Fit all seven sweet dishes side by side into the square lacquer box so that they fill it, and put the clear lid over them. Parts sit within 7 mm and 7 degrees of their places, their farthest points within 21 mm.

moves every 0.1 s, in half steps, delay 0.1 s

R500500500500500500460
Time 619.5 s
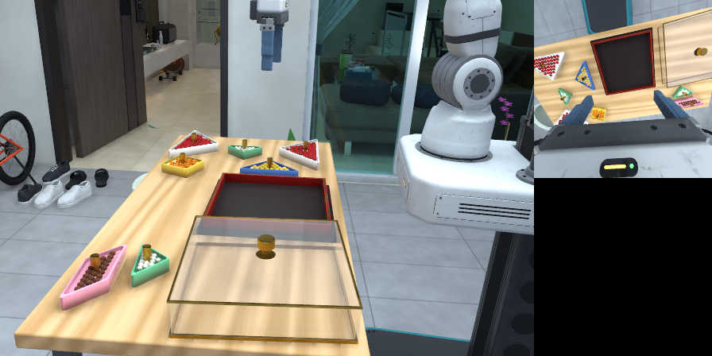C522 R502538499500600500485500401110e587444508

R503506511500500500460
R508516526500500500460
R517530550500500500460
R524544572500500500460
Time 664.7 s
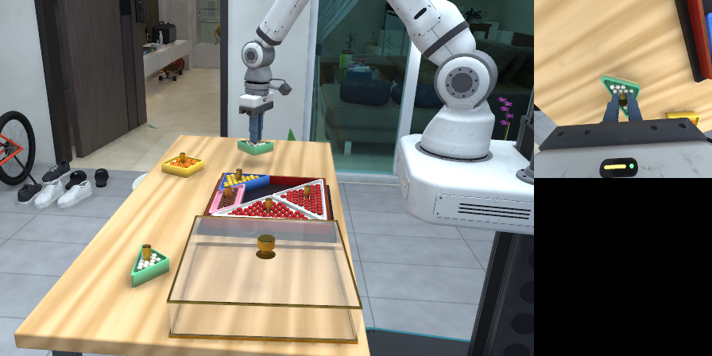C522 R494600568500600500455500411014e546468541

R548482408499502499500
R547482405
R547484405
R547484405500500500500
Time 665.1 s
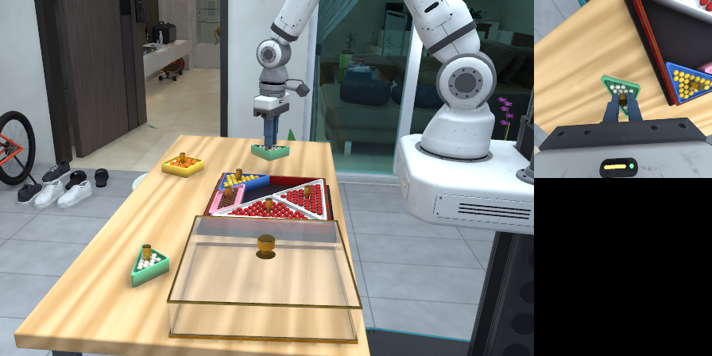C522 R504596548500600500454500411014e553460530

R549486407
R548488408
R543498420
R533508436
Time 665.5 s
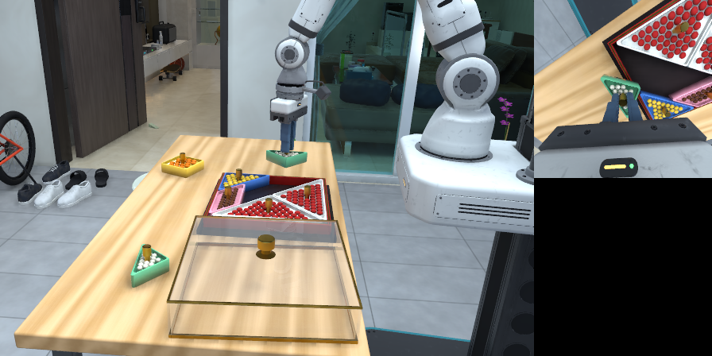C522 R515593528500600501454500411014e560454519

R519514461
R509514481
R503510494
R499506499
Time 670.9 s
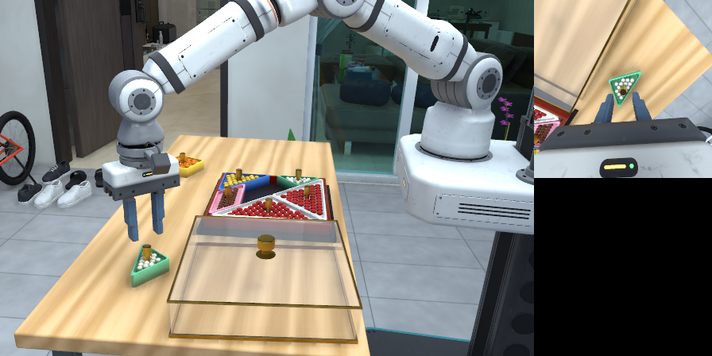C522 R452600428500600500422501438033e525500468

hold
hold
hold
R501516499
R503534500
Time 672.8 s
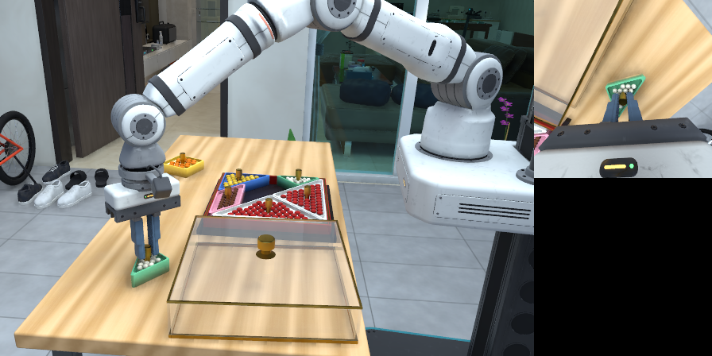C522 R452609428500600500422500438014e523505467

R501452501
R506422508
R514406521
R529410545500502500500
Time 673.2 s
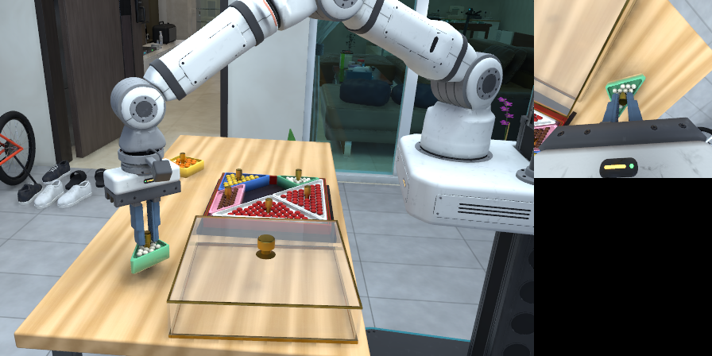C522 R452600429500600500422500438014e525499468

R543430569500504500500
R554460586500506500500
R560482595500506500500
R563496597501506499500
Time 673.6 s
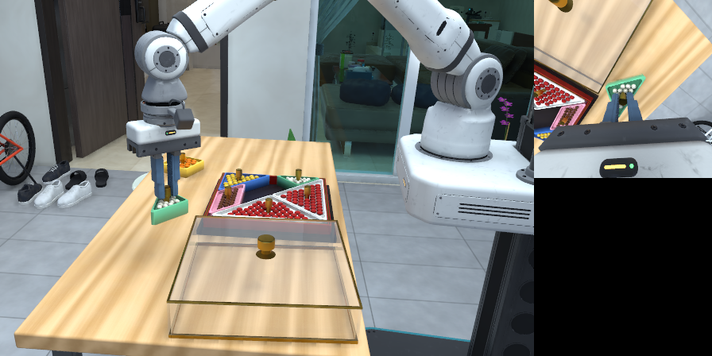C522 R460586442499600500420499440014e534481477

R563498597501506499500
R560500597501506499500
R560500597500506500500
R562500599500506500500
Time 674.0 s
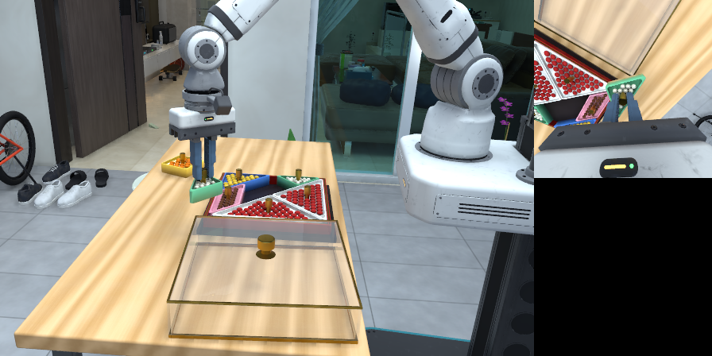C522 R475585465500600500417500444014e544466490

R563500597501506499500
R562506596501504499500
R559516593501504499500
R549534580
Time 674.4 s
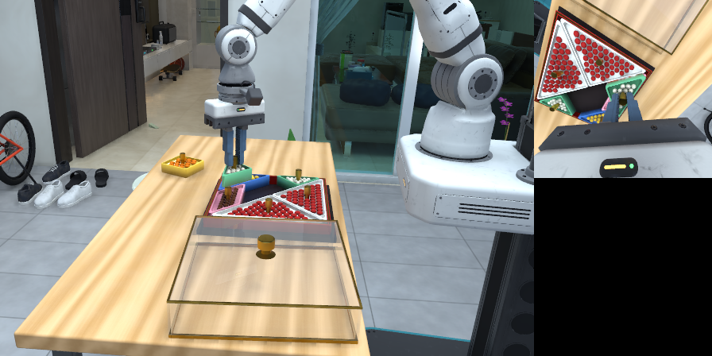C522 R486586483500600500416500446014e550460498

R536548559500502500500
R520546532
R508532512
R503516503
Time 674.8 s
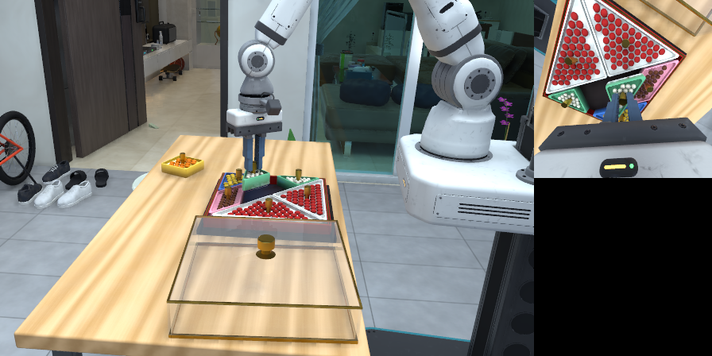C522 R494594496500600499415500448014e549460503

R500508500
hold
hold
hold
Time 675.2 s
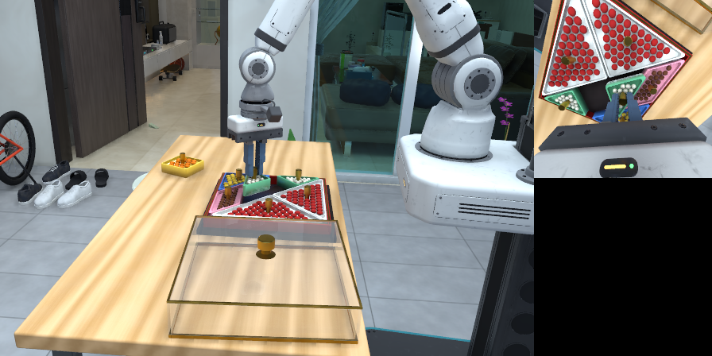C522 R494597496500600500415500448014e547462503

R500504500
R500510500
R501518499
R501524499
R500528497
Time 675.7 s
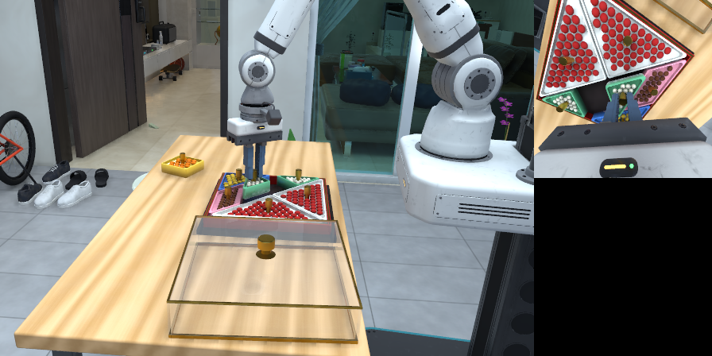C522 R494599496500600500415500448014e545463503

R497526497
R497520497
R499514499
R500508497
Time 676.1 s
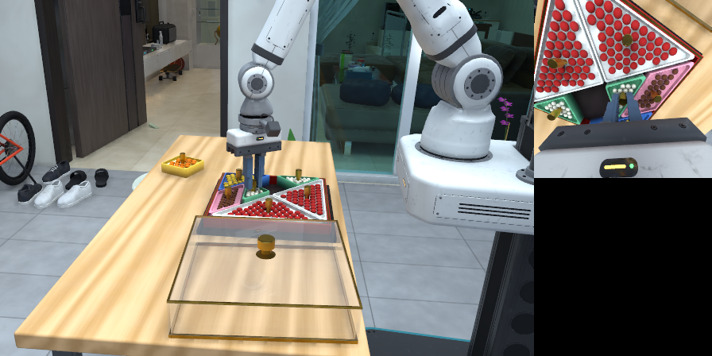C522 R494605496500600500415500448014e541466502

R501506499500500500519
hold
hold
hold
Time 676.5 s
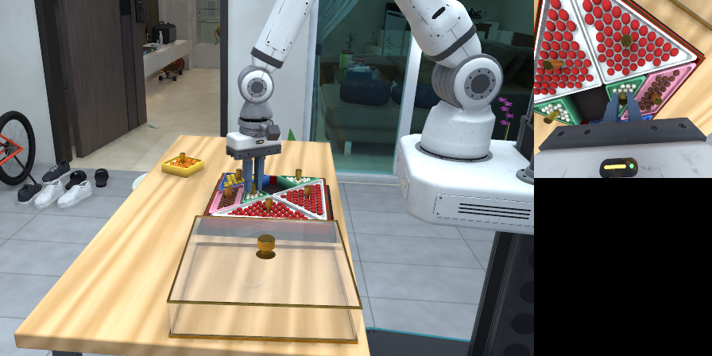C522 R494606496500600500415500448020e540467502

hold
hold
hold
hold
R499482501
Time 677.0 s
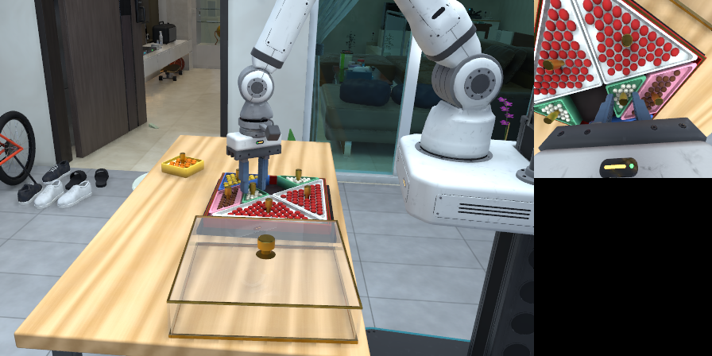C522 R494606496500600500415500448033e540467502

R495460506
R481442521500496500500
R467434540500490500500
R452450556500480500500
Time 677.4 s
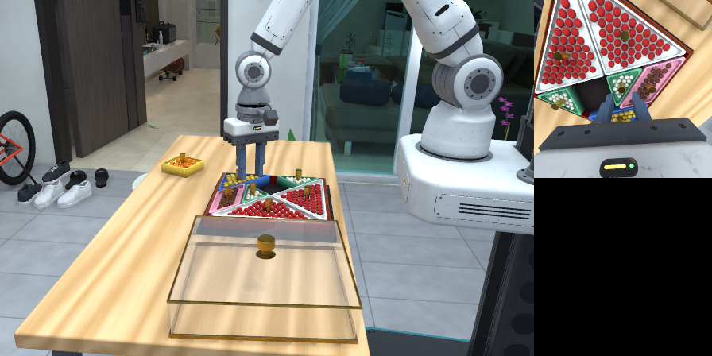C522 R491597498500600500416500446033e545463504

R444470565500470500500
R440490570501464499500
R439500571503462500500
R439502571501464501500
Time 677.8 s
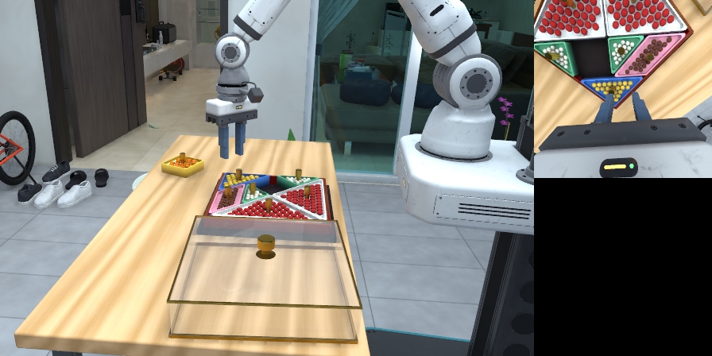C522 R478592514500600500432500426033e542466512

R440502570500464500500
R439502571500464500500
R439504571501464501500
R439504571501464501500
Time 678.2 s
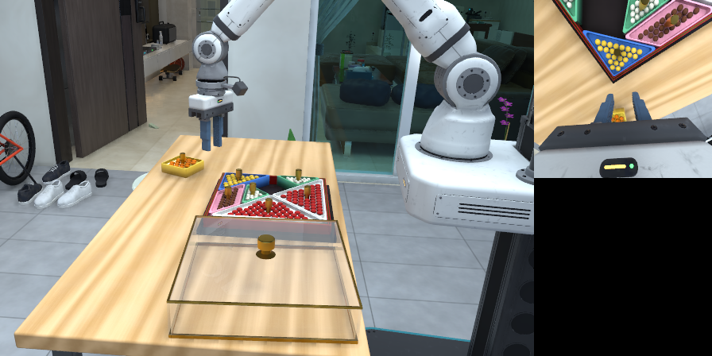C522 R466592527500600500451500413033e536471518

R439502571500464500500
R437506573500464500500
R439512571501468501500
R448522561501480501500
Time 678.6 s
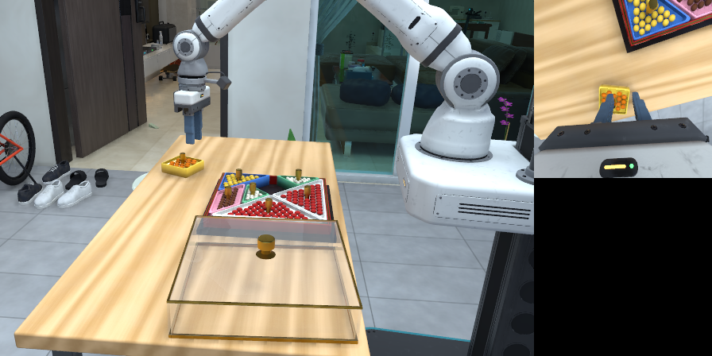C522 R453593542501600500476500403033e529480526

R459528549
R476528530
R489520512
R499512501
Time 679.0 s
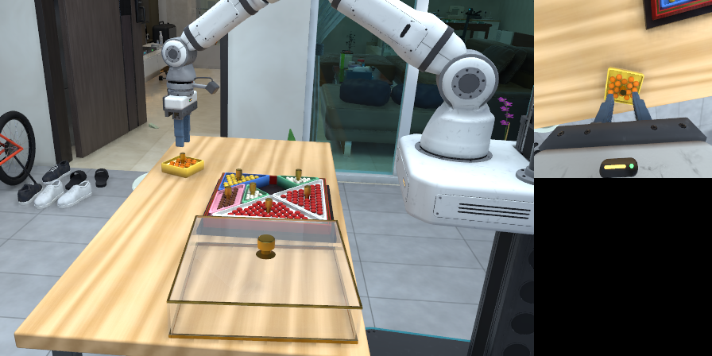C522 R445599551501600500481500402033e523491532

R499506501
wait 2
R501498499
hold
R501502499
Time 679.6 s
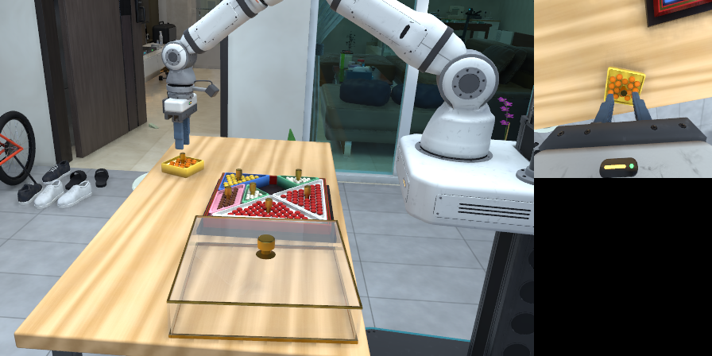C522 R445600551500600500481500402033e522492532

R501516499
R500532497
R500542497
R500540500
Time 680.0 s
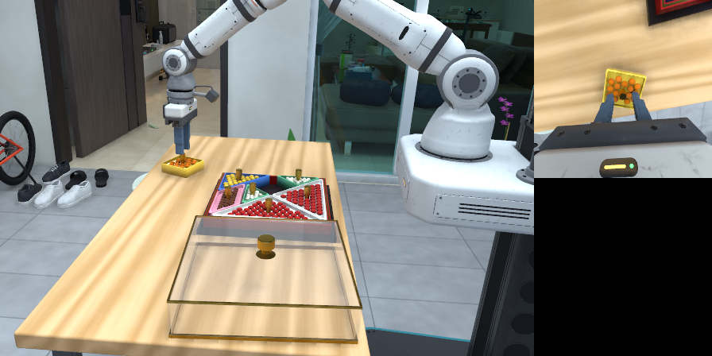C522 R445605551500600500481500402033e521494532

R501522501
R501508501
hold
R500498500500498500467
hold
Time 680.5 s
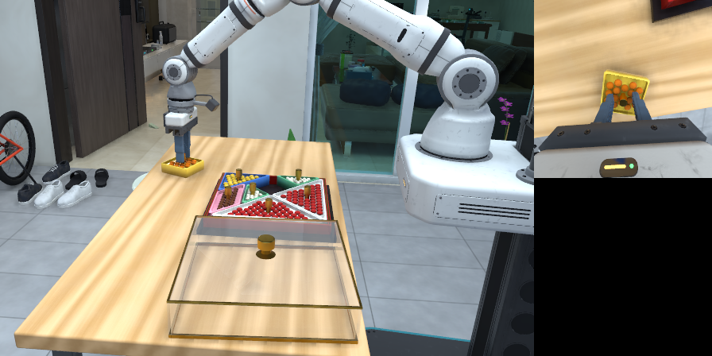C522 R445609551500600500481500402033e519497533

hold
hold
hold
R500500500
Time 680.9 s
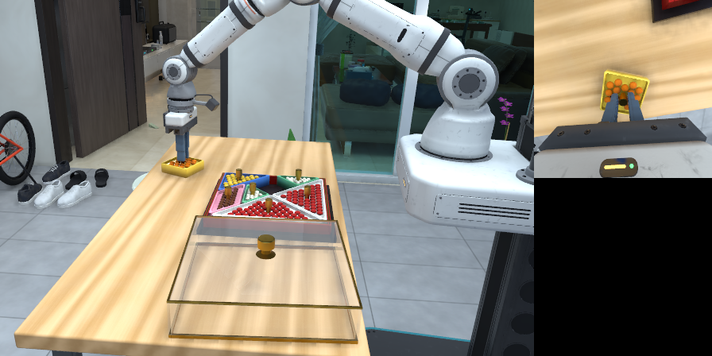C522 R445609551500600500482500402015e519497533

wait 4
R500502500
hold
hold
R504482496
R514462491500502500500
R537442474500506500500
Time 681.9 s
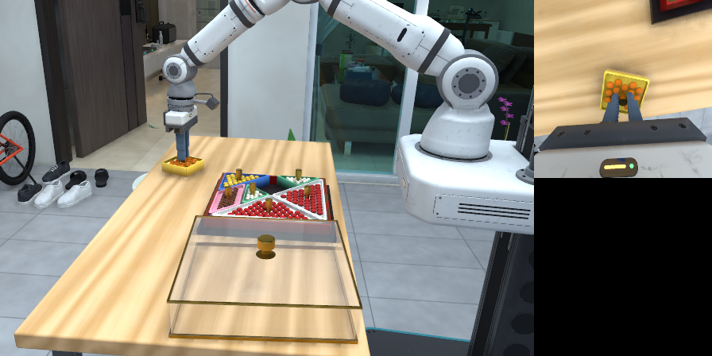C522 R446607550500600500482500402014e520496532

R562438459500510500500
R578446446500512500500
R586456440499516499500
R592464437499518499500
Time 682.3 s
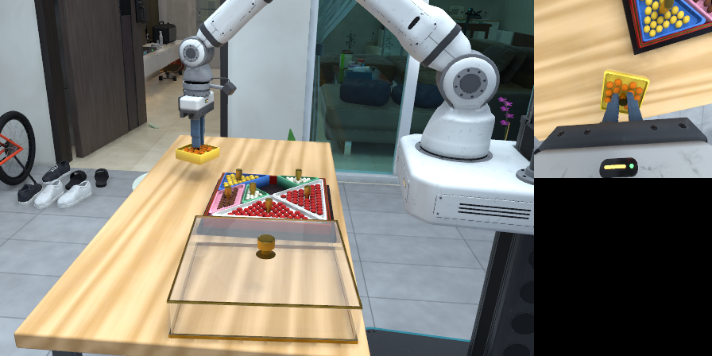C522 R459596541500600500474500403014e529481527

R592466437500518500500
R592466437500516500500
R590466436499516499500
R590468436499518499500
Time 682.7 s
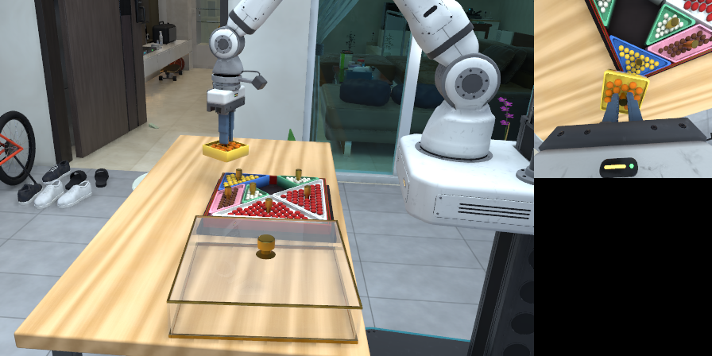C522 R481588527500600500461500408014e546463518

R590472439499518499500
R590486439499516499500
R586508440500516500500
R566540454500512500500
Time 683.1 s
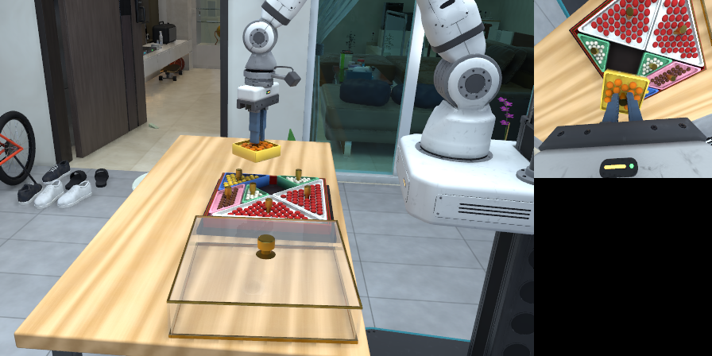C522 R498585515500600500451500413014e556455513

R540560471
R516554488
R506534497
R501516499500500500500
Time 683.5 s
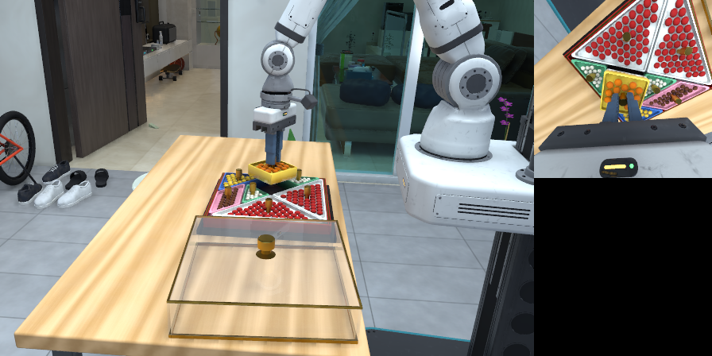C522 R505595510500600500448500415014e554457510

R500508500
hold
hold
hold
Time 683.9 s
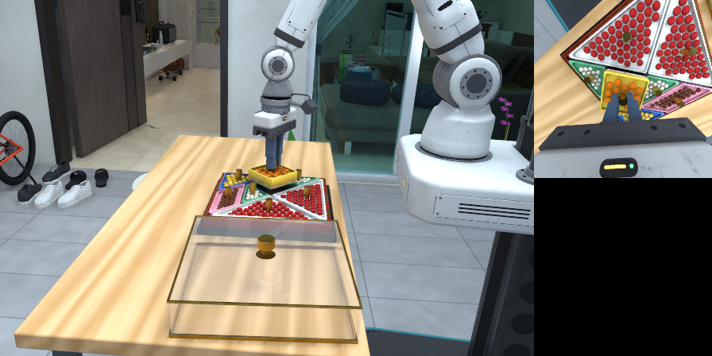C522 R505597510500600500448500415014e552458510

hold
R500502500
R503508500
R503518500
R501524499
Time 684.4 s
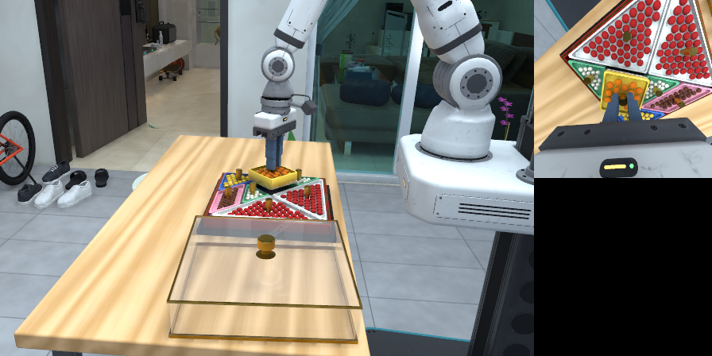C522 R505598510500600500448500415014e552458510

R500526500
R500524500
R500520500
R500514500
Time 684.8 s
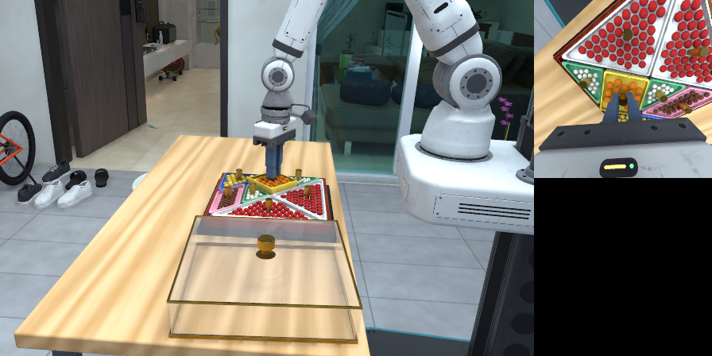C522 R505603510500600500448500415014e547461510

R500508500
R500506500500500500519
hold
hold
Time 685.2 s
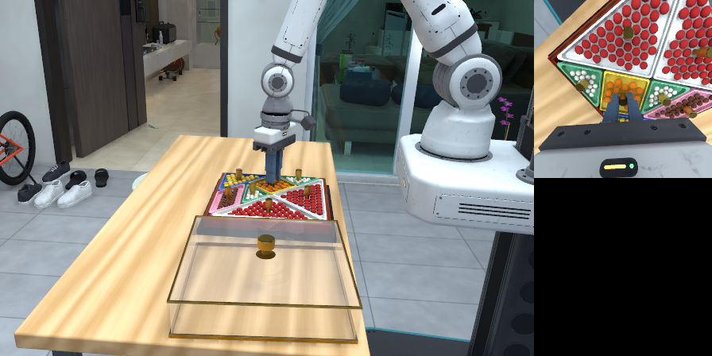C522 R505606510500600500448500415016e545463510

hold
hold
hold
R500482500
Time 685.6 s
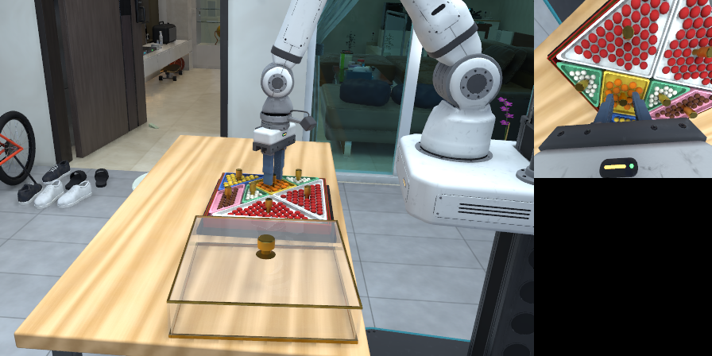C522 R505606510500600500448500415033e545463510

R501458499
R501432487
R500418470
R497424444
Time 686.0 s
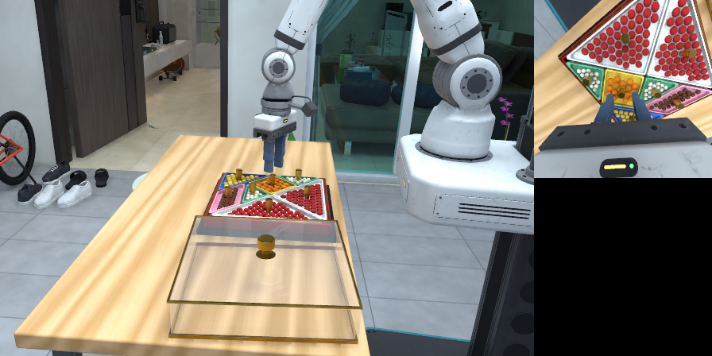C522 R505596508500600500448500415033e551458510

R497442419500500500515
R496470402
R496488394
R494500393499500499500
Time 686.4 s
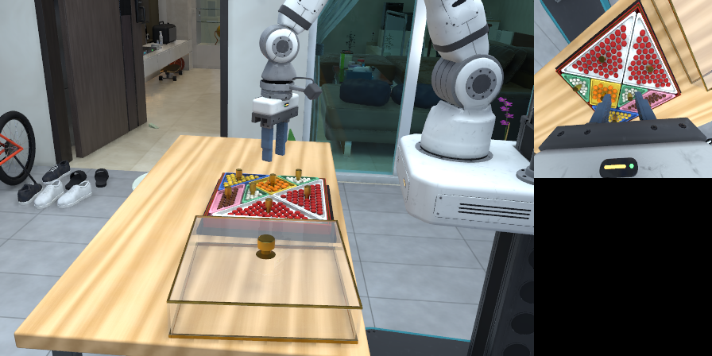C522 R505585491499600500448500415047e561453503

R497502393
R496504391
R496502391
R494502393
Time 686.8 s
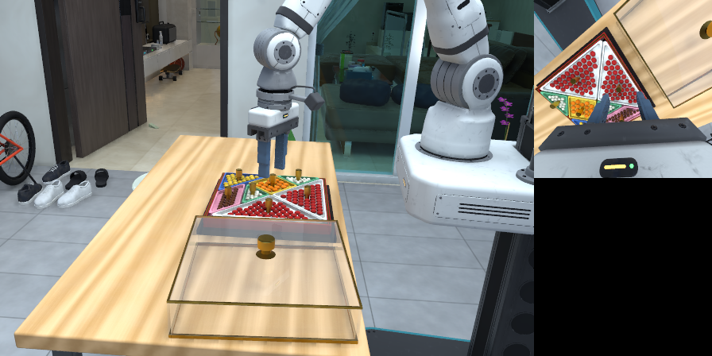C522 R504586468500600500448500415048e559455492

R496502394
R497504393
R496504391
R494504393
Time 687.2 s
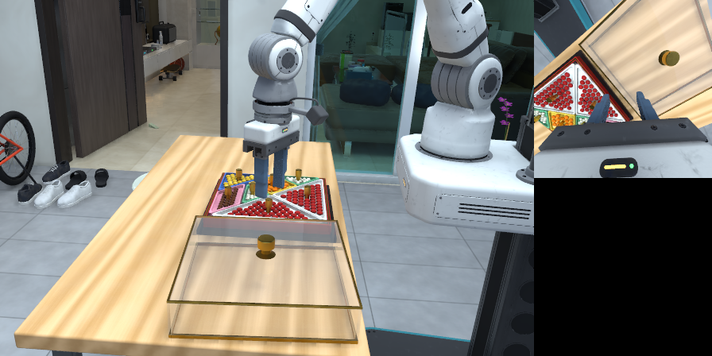C522 R503586445500600500448500415048e557460481

R495506395
R497510408
R498514425
R498516452
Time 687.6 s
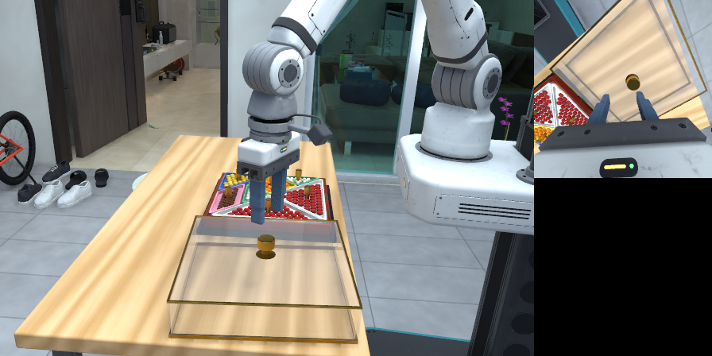C522 R503588424500600500448500415048e555466469

R500514476
R500510492
hold
R500502500
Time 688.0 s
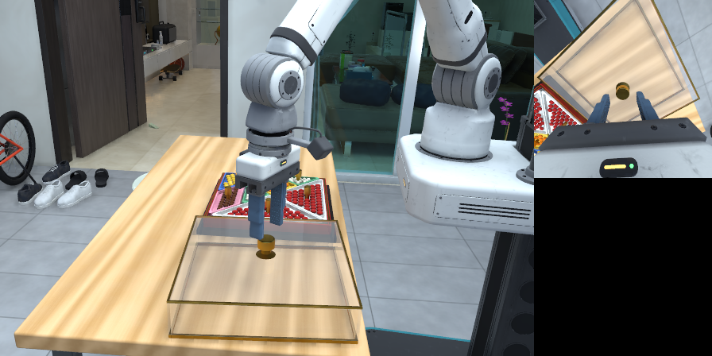C522 R502591419500600500448500415048e554469465

hold
hold
hold
R501516501
R501534501
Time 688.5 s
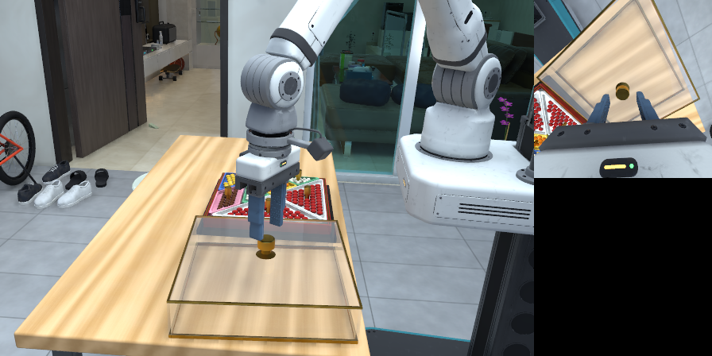C522 R502591419500600500448500415048e554469465

R501544501
R501540501
R501524501
hold
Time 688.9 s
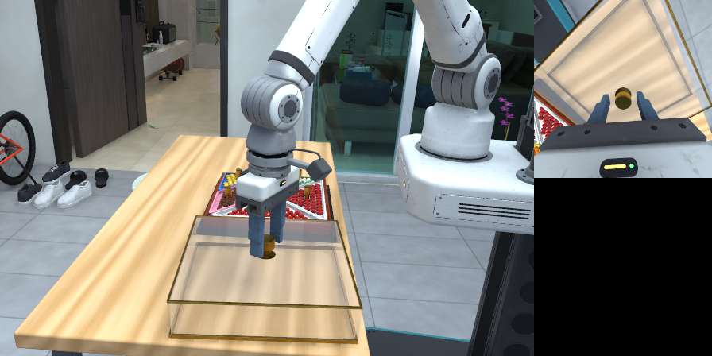C522 R503599420500600500448500415048e551473463

hold
R500498500500500500460
R500500500500500500460
R500500500500500500460
R500500500500500500460
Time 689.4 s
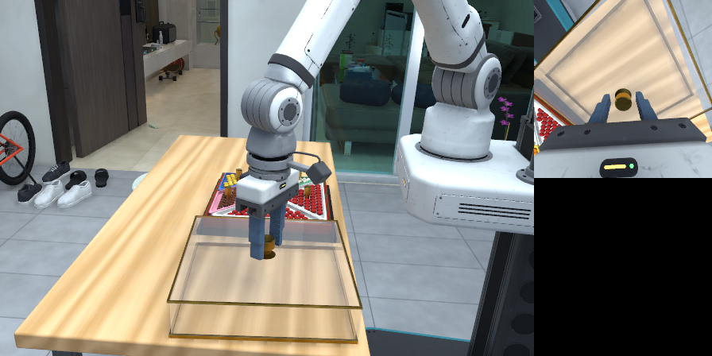C522 R503600420500600500448500415041e550474462

hold
hold
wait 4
R501480501
R500458506
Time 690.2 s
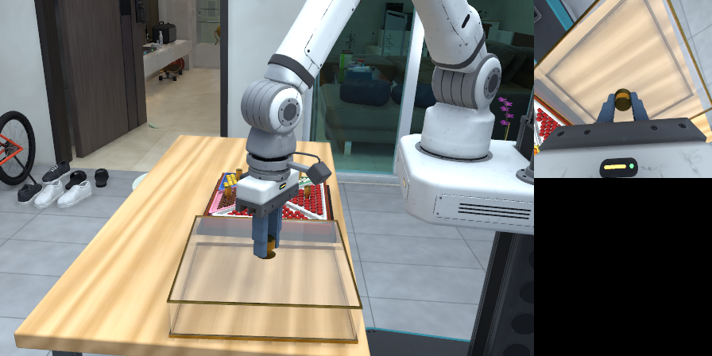C522 R503600420500600500448500415027e550474462

R500428521
R501410541
R502416566500502500500
R503436586
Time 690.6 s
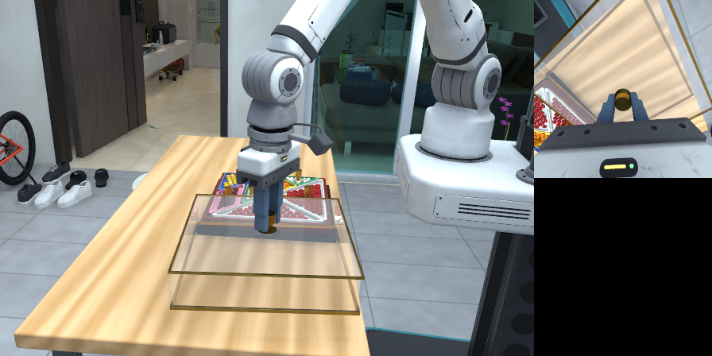C522 R503588424500600500448500415027e555466469

R502460602500502500500
R503472607500504500500
R504480612
R503480610
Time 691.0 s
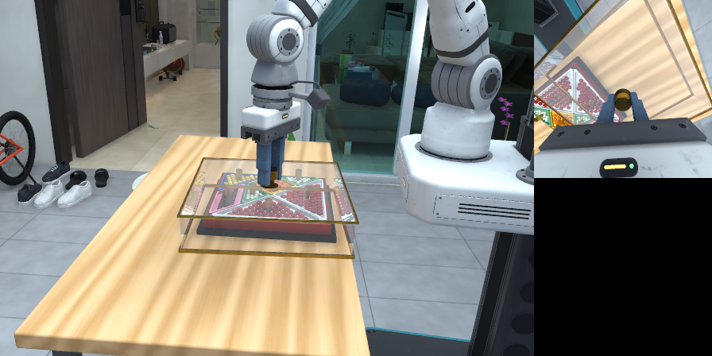C522 R503578444500600499446500416027e561457482

R503480610501502501500
R503480610501504501500
R503482610
R503488610501504499500
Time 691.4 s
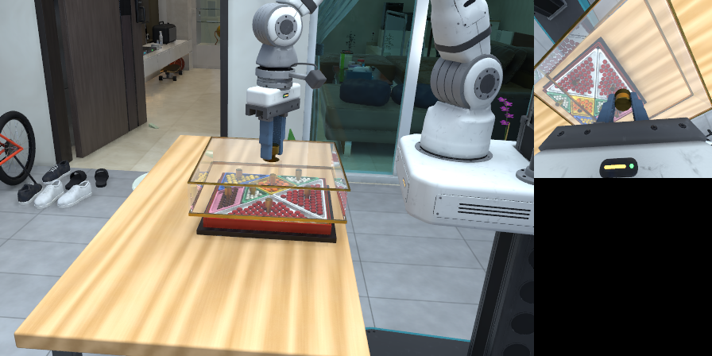C522 R504575467500600500445499417027e566452494

R501506606
R502528596
R502552569500502500500
R501562541
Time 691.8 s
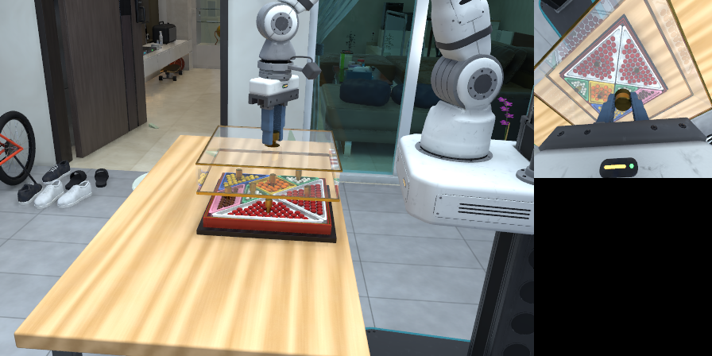C522 R504576489500600500443500418027e567450502

R500550518
R500530506
R501512501
R500504500
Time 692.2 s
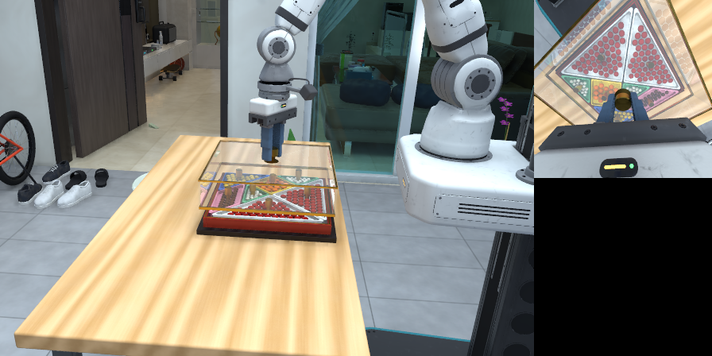C522 R504587495500600500443500418027e559454503

R500500500
hold
hold
hold
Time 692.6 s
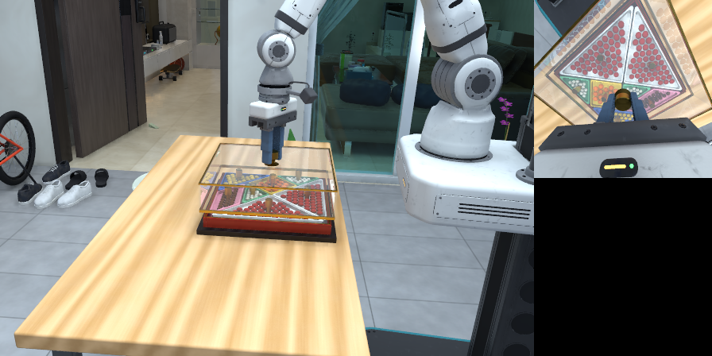C522 R504588495500600500443500418027e558454503

R503500500
R503506500
R503512500
R500514500
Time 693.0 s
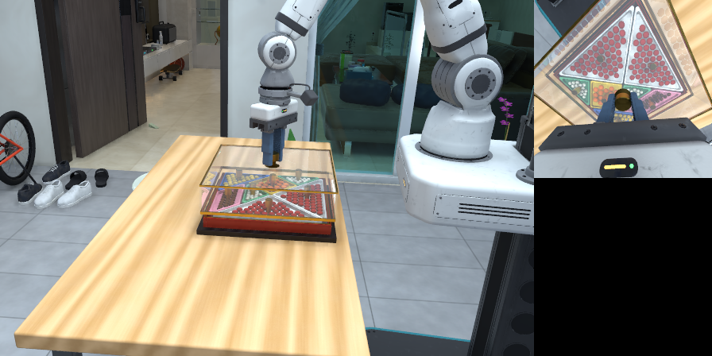C522 R504589495500600500443500418027e558455503

R500516500
R500516500
R500516500
R500514500
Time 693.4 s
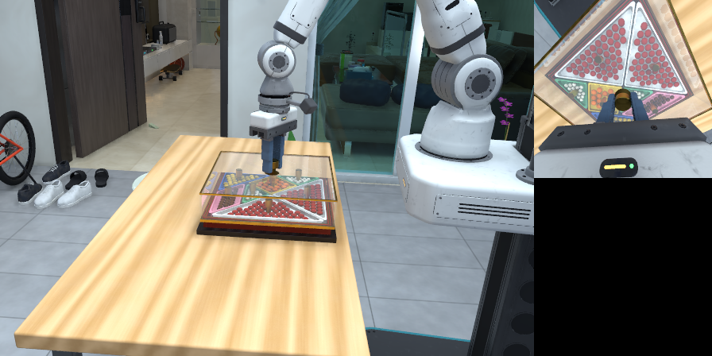C522 R504594495500600500443500418027e555457503

R501512501
R501508501
R500504500
R501504499500500500521
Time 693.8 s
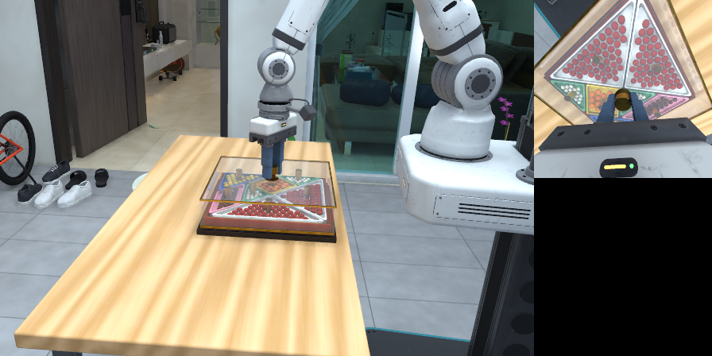C522 R504597495500600500443500418027e552458502

hold
hold
R500502500
hold
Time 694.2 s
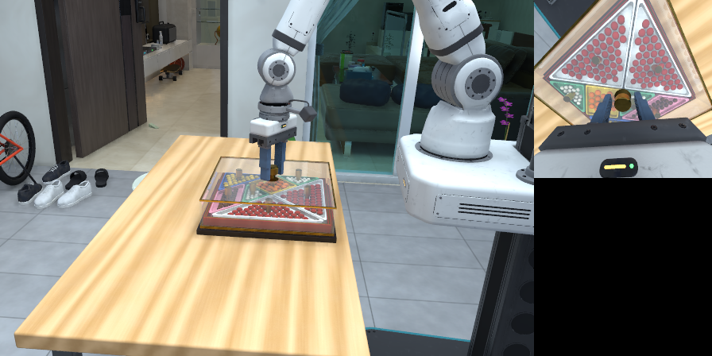C522 R504597495500600500443500418045e552459502

hold
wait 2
R503482500
R503460500
R510430501
